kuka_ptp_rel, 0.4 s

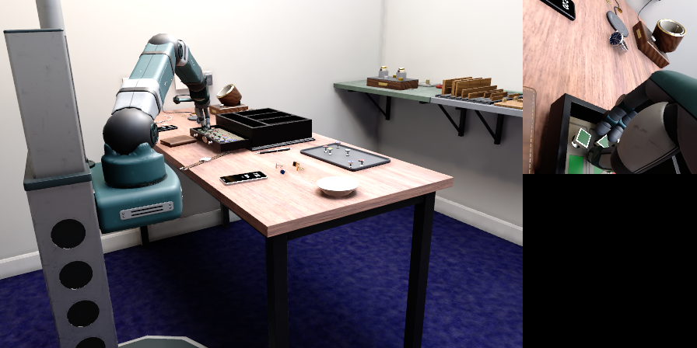R joints -60 56 60 23 -8, 438 668 47, 12 3 -99, 40 91 8, 16, tips 15 29 124, 21 58 126, 4 62 126. Torso joints 469. Base. Camera -80 -1011 419, 39 87 -31, 91 -42 -3

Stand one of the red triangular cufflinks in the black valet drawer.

PTP_REL {A1 2.26, A2 -9.65, A3 13.75, A4 -4.03, A5 -0.90}
GRIP(24.2)
SET_thumb({thumb_x -0.1, thumb_y 2.6, thumb_z 0.0})
SET_index({index_x 0.0, index_y 1.2, index_z 0.0})
SET_middle({middle_x 0.0, middle_y 1.2, middle_z -0.1})
